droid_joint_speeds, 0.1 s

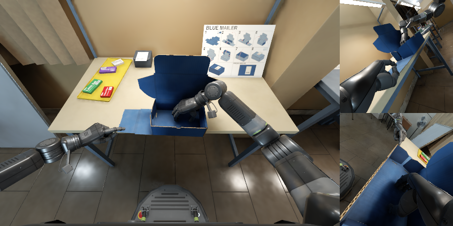R joints 48 28 -46 91 75 -77 -43, 468 -70 797, 0 0 -100, 8 100 0, 53, tips 15 14 124, 21 84 125, 4 80 125, -13 81 122, -27 84 109. L joints -5 72 -26 106 165 -28 -114, 382 264 781, 33 -49 -81, -49 64 -59, 0, tips 32 -78 94, 29 -110 121, 6 -40 65, -10 -38 59, -22 -37 55. Torso joints 255. Base. Head 0 49. Camera 103 2 1336, 60 0 -80, 0 -100 0

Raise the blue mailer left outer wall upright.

[-0.01, 0.00, 0.00, -0.01, 0.00, 0.01, -0.01, 0.44, 0.000, 0.000, 0.000, 0.000, 0.000, 0.000, 0.000, 0.000, 0.000, 0.000, 0.000, 0.000, 0.000, 0.000, 0.000, -0.87, -0.71, 0.84, -0.08, -0.49, 0.00, -0.14, 1.00, 0.000, 0.000, 0.000, 0.000, 0.000, 0.000, 0.000, 0.000, 0.000, 0.000, 0.000, 0.000, 0.000, 0.000, 0.000, 0.004, 0.000, 0.000, 0.00, 0.00, 0.00]
